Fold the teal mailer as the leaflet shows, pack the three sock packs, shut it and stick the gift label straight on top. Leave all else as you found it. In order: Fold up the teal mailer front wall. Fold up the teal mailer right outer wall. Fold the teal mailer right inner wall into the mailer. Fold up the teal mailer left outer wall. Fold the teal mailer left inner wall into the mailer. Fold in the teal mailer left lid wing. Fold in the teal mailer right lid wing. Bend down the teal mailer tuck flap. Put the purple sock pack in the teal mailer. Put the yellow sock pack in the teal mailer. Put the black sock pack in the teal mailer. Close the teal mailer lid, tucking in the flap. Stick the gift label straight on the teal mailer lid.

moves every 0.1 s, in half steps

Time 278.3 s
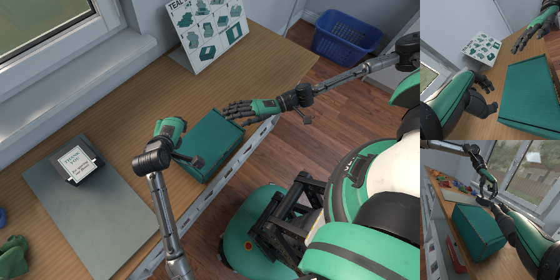C563 R535667350453584474413451499029t556604574i527643596m504653602r483645597l460623585e656609382 L478652330504596528487528405024t515471623i523432625m506432624r490460565l479461558e500632220

R501498529506486492500 L466496475510482498500t500494499i500503499m500503499r500500499l500500499
R501500529505488494500 L463496476509482500500t499505501i500498501m500498501r500500501l500500501
R500500529505488494500 L463496476509482500500
R501500531506486492500 L458498471511478501500t500505501
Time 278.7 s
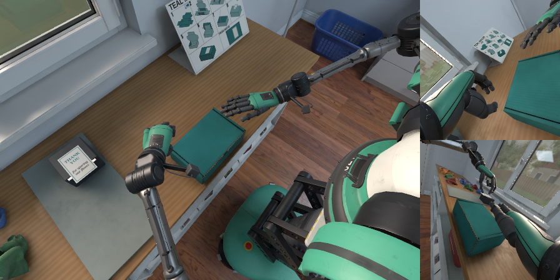C563 R536667356459587474411455489029t556604574i527643596m504653602r483645597l460623585e650598387 L470651325500594535500535406028t515474624i524431625m506431625r490460566l478461559e502632213

R499498539510480489500 L447498463513472500500
R499500548511478487500 L433498455515468501500
R497500552512478488500 L426496451517468501500e516490452
R496500551512478488500 L426498451516466503500
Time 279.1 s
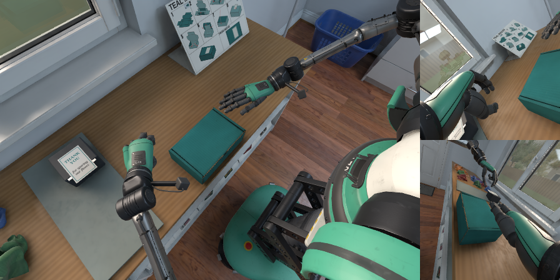C563 R536667366470592476411463472029t556604574i527643596m504653602r483645597l460623585e641585390 L456650316490589544520545413030t515476624i524431625m506431625r490460566l478461559e506631204

R495500548514476489500e453466506 L424498450515466505500
R493500548513476491500e458478504 L423500448515466505500
R494500546513478491500e468488502 L421500447514466507500
R491498547512480493500e468494502 L419502448514466507500
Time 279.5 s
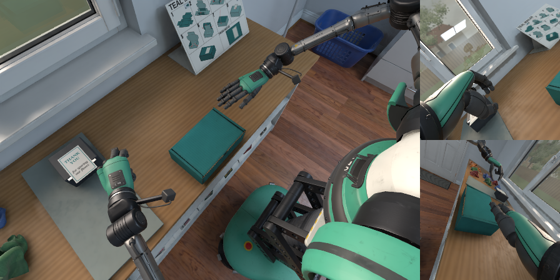C563 R535667376480596481415473455029t556604574i527643596m504653602r483645597l460623585e632580391 L439650305475583549537555426030t515476624i524431625m506431625r490460566l478461559e510631197

R490498544514480493500e468502502 L417500447515466510500
R488502543514478493500e468508502 L415504446514466509500
R486498542513478495500e471510501 L413500445513466511500
R490500535511482496500e473506500 L427504454511470510500
